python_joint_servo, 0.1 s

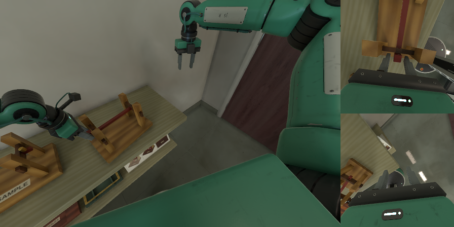R joints 124 37 -119 82 -63 87 39, 661 -271 272, 0 0 -100, -4 -100 0, 52. L joints 118 61 -119 129 -84 64 7, 472 228 138, 14 -22 -96, -84 -54 0, 39. Torso joints 557. Base. Camera 130 -23 547, 64 -20 -74, -30 -96 0
right.servo_j([2.162, 0.652, -2.085, 1.429, -1.101, 1.513, 0.678])
right.gripper.move(0.052)
left.servo_j([2.065, 1.063, -2.071, 2.247, -1.457, 1.113, 0.118])
left.gripper.move(0.039)
torso.move(0.557)
base.move(0.000, 0.000, 0.000)

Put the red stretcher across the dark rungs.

left.servo_j([2.066, 1.067, -2.070, 2.249, -1.457, 1.113, 0.115])
